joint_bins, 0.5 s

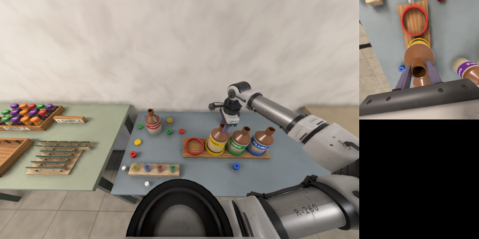R joints 86 102 -92 112 -79 83 -68, 639 -227 970, 0 0 -100, 100 5 0, 38. Torso joints 673. Base. Head 0 48. Camera 250 0 1463, 67 0 -74, 0 -100 0

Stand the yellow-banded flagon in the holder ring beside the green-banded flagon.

127 122 118 130 118 121 130 64 128 128 128 128 128 128
